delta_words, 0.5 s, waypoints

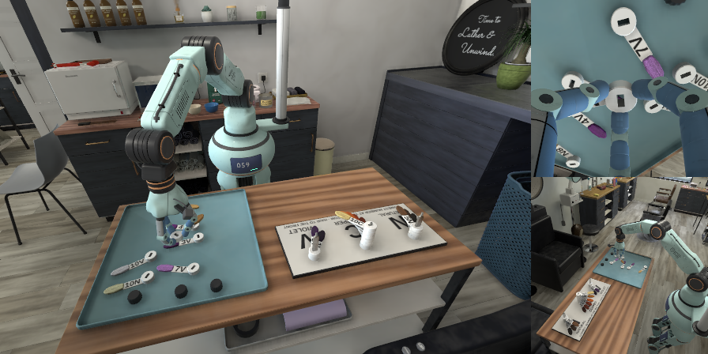R -250 469 477, -1 100 -1, -95 -1 -32, 25, tips 0 -19 146, 18 11 146, -18 11 146. Base. Camera 567, -2 53 85, 100 3 0

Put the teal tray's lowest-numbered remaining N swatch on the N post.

R right 189 up 31 away 1 tipaway 1 ccw 23 close 15t500516492i481489489m520489489
